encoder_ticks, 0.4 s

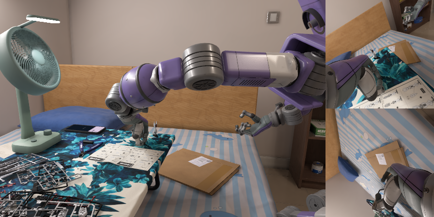R joints 117 33 -123 131 -23 -60 -88, 483 52 246, 63 73 25, 29 7 -95, 23, tips 17 21 107, 17 73 108, 6 43 74, -10 40 66. L joints -27 106 37 61 -27 64 95, 504 505 216, -8 -7 -99, -67 75 0, 0, tips 18 -36 105, 19 -55 107, 6 -44 68, -10 -41 60. Torso joints 188. Camera -267 903 563, 82 -51 -24, -53 -85 1
3381,2429,644,3535,1782,1364,1049,23,17,21,107,17,73,108,6,43,74,-10,40,66,1743,3257,2468,2739,1744,2773,3132,0,18,-36,105,19,-55,107,6,-44,68,-10,-41,60,188

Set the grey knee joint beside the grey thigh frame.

3381,2429,644,3535,1782,1364,1049,23,17,21,107,17,73,108,6,43,74,-10,40,65,1781,3249,2461,2750,1720,2788,3156,0,18,-38,105,19,-52,106,6,-45,64,-10,-42,58,188
